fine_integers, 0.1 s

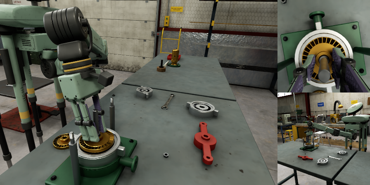R 726 -452 102, 25 -5 -97, -20 -98 0, 30. Base. Camera 925 -781 359, -25 89 -38, 96 29 4
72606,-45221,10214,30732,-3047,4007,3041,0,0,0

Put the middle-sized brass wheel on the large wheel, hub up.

72609,-45121,10114,30726,-3038,4016,0,-1,-21,-1
